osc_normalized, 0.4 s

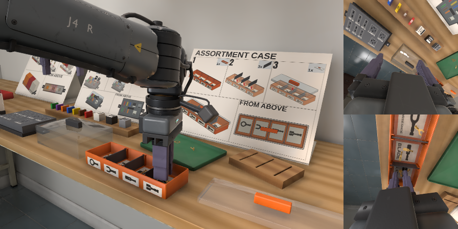R 269 -314 36, 0 0 -100, 99 13 0, 15. L 419 100 193, 0 0 -100, 34 -94 0, 94. Base. Camera -142 -516 281, 88 40 -27, 42 -91 2

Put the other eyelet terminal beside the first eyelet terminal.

[0.240, 0.098, 0.211, -0.001, -0.006, -0.048, 0.61, 0.000, 0.000, 0.000, 0.000, 0.000, 0.000, -1.00, 0.000, 0.000, 0.000]
